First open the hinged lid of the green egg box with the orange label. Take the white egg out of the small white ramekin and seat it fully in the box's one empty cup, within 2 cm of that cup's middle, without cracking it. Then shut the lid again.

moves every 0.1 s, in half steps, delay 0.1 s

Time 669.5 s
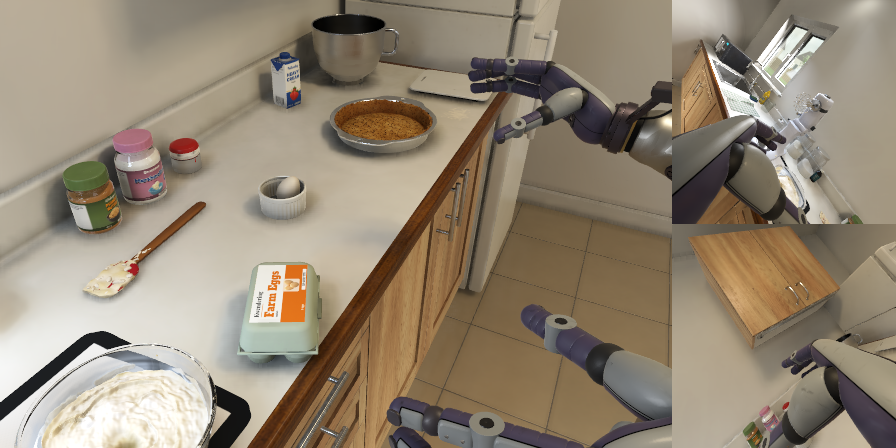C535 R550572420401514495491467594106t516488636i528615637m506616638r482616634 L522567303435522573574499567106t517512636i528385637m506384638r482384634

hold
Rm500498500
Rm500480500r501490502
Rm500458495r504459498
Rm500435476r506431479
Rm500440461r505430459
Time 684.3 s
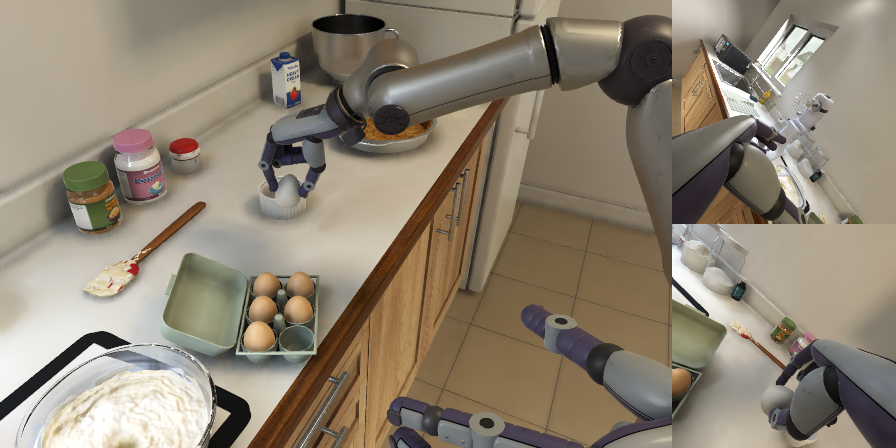C535 R480614434484598508405483525008t516528637i525574638m506532578r489528571 L522567303435522573574499567106t517512636i528385637m505384638r482384634

R506502445513466501500
R506500445510466500500
R508500444510466500500
R508500444512464499500
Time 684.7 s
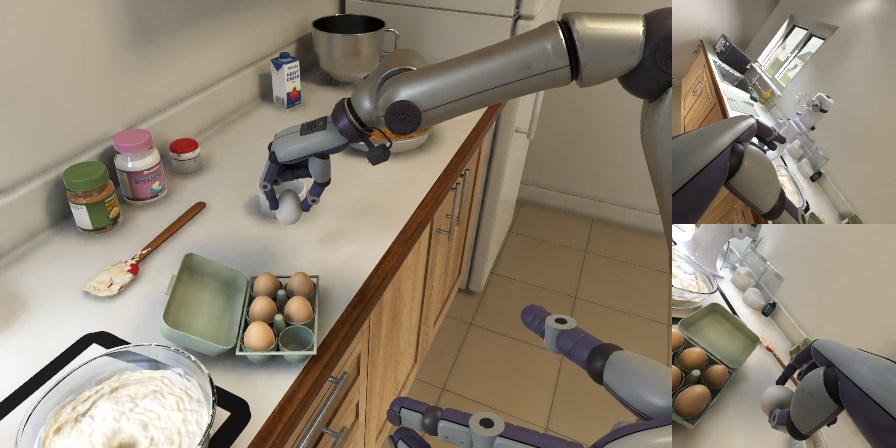C535 R481614422481597512402481499008t516528637i525574638m506532578r489528571 L522567303435522573574499567106t517512636i528385637m506384638r482384634

R507500447513464501500t505521494
R506500448513466501500
R506500445512466499500
R507500447512466499500
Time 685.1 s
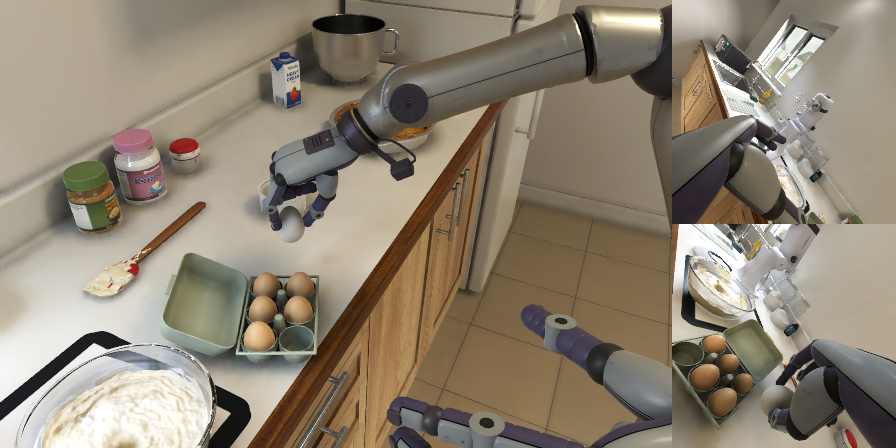C535 R483614411476596516406481471009t516528637i525574638m506532578r489528571 L522567303435522573574499567106t517512636i528385637m506384638r482384634

R506500445513464501500
R506502448512466499500
R506500448510466500500
R507500447510466500500
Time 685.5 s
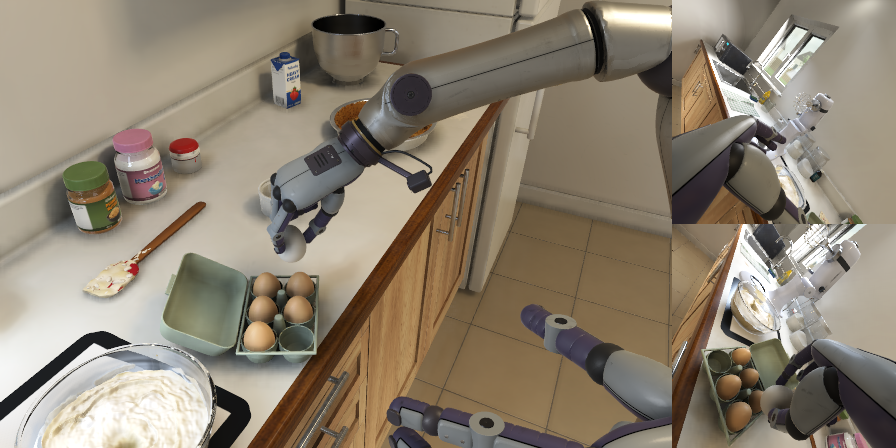C535 R484614399471594519417485447009t517528637i525574638m506532578r489528571 L522567303435522573574499567106t517512636i528385637m505384638r482384634

R509502438513466501500
R509504431512466499500
R509510428510472500500
R508518434506482501500
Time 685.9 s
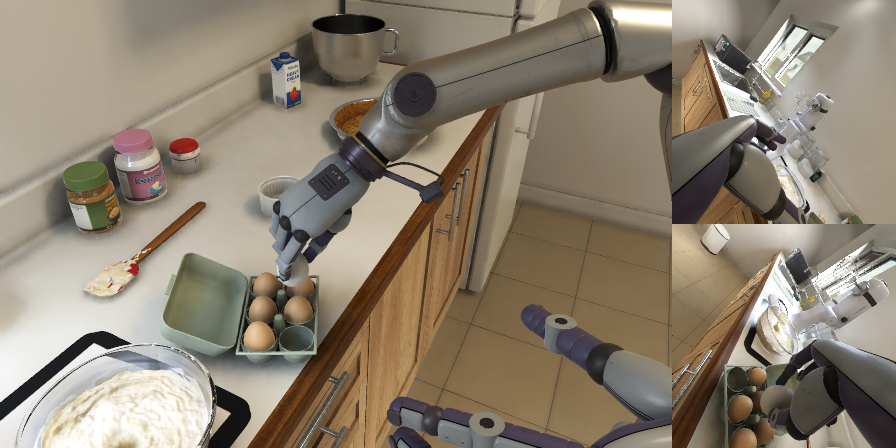C535 R486614386466592519433490426009t517528637i525574638m505532578r489528571 L522567303435522573574499567106t517512636i528385637m506384638r482384634

R506522455503490501500
R502524474
R499518488
R500510493
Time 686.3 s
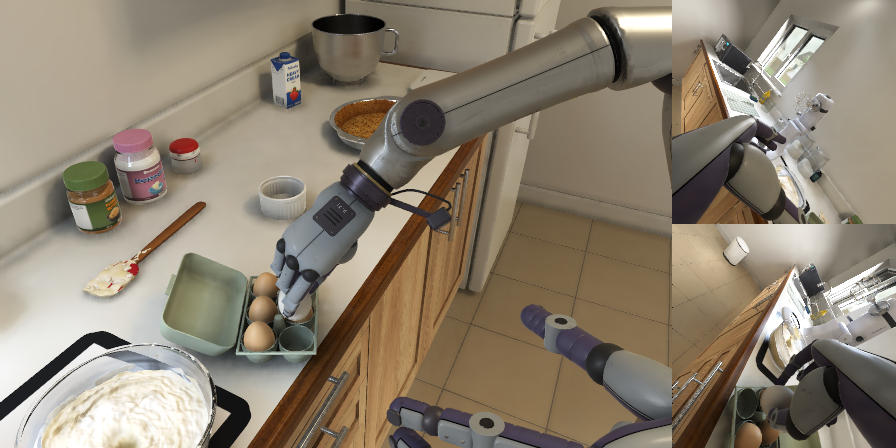C535 R487619376464591519440493420009t517528637i525574638m506532578r489528571 L522567303435522573574499567106t517512636i528385637m506384638r482384634

hold
hold
hold
R498510501498498497500
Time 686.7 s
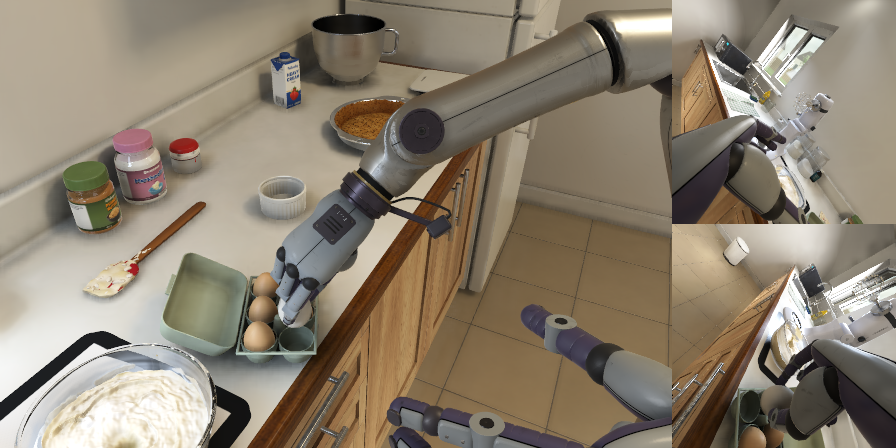C535 R487620375464591519440493420009t517528637i525574638m505532578r489528571 L522567303435522573574499567106t517512636i528385637m505384638r482384634

R498520501495494493500
R497528502496492491500
R497532502496490491500
R497534502495492493500
